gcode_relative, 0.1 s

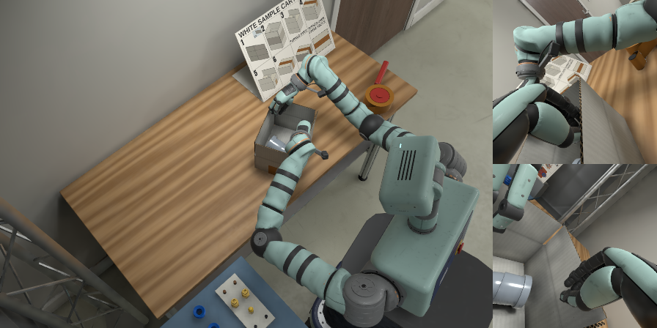R 644 -210 157, 12 27 -96, 41 86 29, 6, tips 13 30 104, 17 48 105, 4 49 105. L 518 -177 162, 13 -25 -96, -47 84 -28, 5, tips 12 -31 104, 18 -48 105, 3 -49 106. Base. Camera 162 575 1419, 31 -38 -87, -81 -58 -4

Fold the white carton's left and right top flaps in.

T1 G91 G1 X6.7 Y0.0 Z-0.2 A0.0 B0.0 C0.0 S5.9
T2 G91 G1 X-4.4 Y0.1 Z0.2 A0.0 B0.0 C0.0 S6.3
